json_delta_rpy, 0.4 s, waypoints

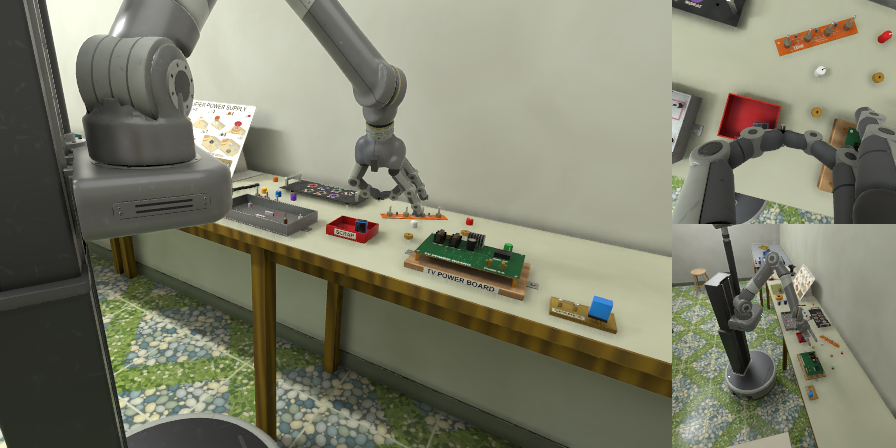R 568 56 911, 32 24 -92, 65 -76 3, 0, tips 0 -12 157, 30 101 174, 0 8 160, -30 95 176. Camera -12 -619 1171, 52 78 -36, 84 -54 5

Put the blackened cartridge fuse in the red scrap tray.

{"arm": {"position": {"x": -15.2, "y": 60.6, "z": -39.7}, "rotation": {"roll": -6.1, "pitch": -8.4, "yaw": 20.4}, "grip": 0.01, "thumb": {"thumb_x": 0.0, "thumb_y": 12.0, "thumb_z": -7.5}, "index": {"index_x": 0.0, "index_y": -0.2, "index_z": 0.1}, "middle": {"middle_x": 0.0, "middle_y": -21.1, "middle_z": -14.2}, "ring": {"ring_x": 0.0, "ring_y": 0.3, "ring_z": -0.1}}}
